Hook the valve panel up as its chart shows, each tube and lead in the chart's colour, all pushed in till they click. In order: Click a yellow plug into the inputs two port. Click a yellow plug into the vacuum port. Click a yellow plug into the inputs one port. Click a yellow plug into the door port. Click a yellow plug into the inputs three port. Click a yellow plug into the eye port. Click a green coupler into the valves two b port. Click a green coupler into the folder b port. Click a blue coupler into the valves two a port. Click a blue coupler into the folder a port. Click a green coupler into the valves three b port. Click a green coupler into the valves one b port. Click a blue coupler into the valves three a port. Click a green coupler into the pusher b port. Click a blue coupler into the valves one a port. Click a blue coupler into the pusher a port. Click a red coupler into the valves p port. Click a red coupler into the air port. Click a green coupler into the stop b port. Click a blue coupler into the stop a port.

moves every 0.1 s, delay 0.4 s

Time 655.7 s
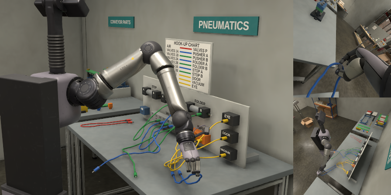C513 R542624506516598489502489401000t514530591i516544593m505538552r492536546e500529576

R497449516500502498500e460473500
R498450517503504499500t502515491i503485489e462477499
R499450518506505500500t503518489i504483487e464480495
R499450518507506500500t503520487i504481484e467484495
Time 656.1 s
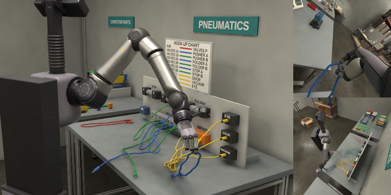C513 R540605511520597485503484401000t514530591i516544593m505538552r492536546e487517578

R499450519508507500500t504522485i505480482e471487495
R499451519508508500500t504524483i505478480e474490494
R499451519508508500500t505525481i506477478e478492494
R499452518508507500500e483494497
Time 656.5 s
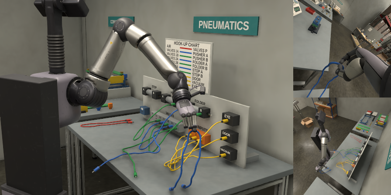C513 R540590516520597488498488401000t514530591i516544593m505538552r492536546e474509578

R500454517507506499500e488496501
R499463514506505499500t504522484i505480482e493498502
R499472511504504500500t503518488i504483486m500500499r500501499e496500502
R499484507t502514492i503487490
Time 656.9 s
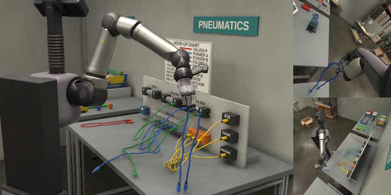C513 R540573523520598495489497401000t514531591i516544593m506538552r492536546e466506576

hold
Rr500500501
Rt502514492m500500501
hold
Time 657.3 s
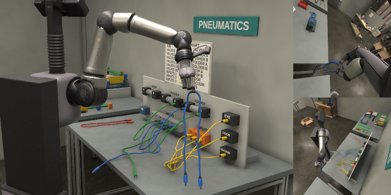C513 R540561527520598500483504401000t514531591i516544593m506538552r492537546e463506577

hold
hold
hold
Rr500499500
